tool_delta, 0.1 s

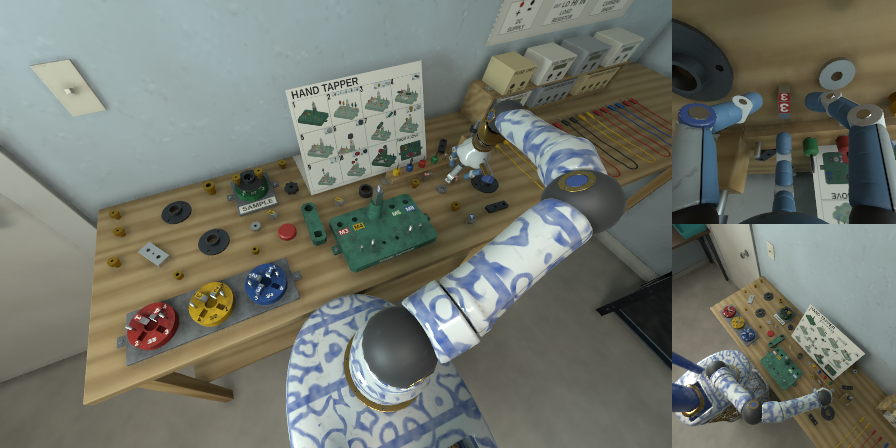R 380 637 645, -5 96 26, -95 -12 28, 49, tips 0 -33 147, 28 16 147, -29 16 147. Base. Head -22 55. Camera 675, 0 82 57, 100 0 0

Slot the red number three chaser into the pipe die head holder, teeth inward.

R502499509500500500501t500500500i500500500m500500500 B500500500
